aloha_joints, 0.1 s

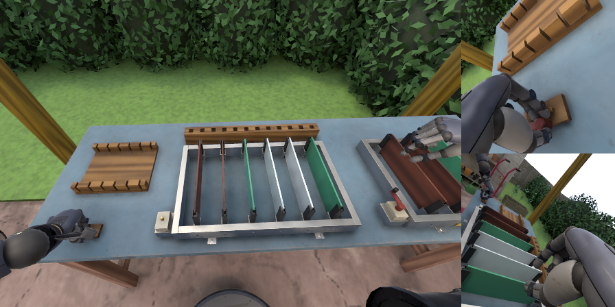R joints -4 62 34 77 124 -103 -76, 385 -499 276, 18 47 -87, 32 81 50, 10, tips 15 29 125, 15 65 125, 6 43 74, -10 41 66, -21 39 60. L joints 48 83 -92 119 12 -48 81, 401 409 32, -2 14 -99, -99 -12 0, 14, tips 15 -28 125, 24 -54 126, 6 -58 125, -10 -41 66, -22 -39 60. Torso joints 752. Base. Camera 127 -10 660, 64 -9 -76, -13 -99 0
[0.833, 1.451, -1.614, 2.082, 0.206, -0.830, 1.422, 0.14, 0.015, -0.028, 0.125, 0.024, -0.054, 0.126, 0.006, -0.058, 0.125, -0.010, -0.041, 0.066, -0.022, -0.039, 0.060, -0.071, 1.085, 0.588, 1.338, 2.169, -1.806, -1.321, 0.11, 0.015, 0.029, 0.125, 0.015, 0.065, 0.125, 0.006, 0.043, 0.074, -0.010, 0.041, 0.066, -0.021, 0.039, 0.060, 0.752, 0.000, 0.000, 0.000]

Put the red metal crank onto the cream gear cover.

[0.833, 1.450, -1.614, 2.082, 0.206, -0.830, 1.422, 0.00, 0.016, -0.038, 0.123, 0.023, -0.052, 0.125, 0.006, -0.053, 0.124, -0.010, -0.041, 0.063, -0.021, -0.040, 0.058, -0.071, 1.085, 0.587, 1.337, 2.170, -1.806, -1.321, 0.11, 0.015, 0.029, 0.124, 0.015, 0.064, 0.125, 0.006, 0.043, 0.074, -0.010, 0.041, 0.066, -0.021, 0.039, 0.060, 0.752, 0.000, 0.000, 0.000]
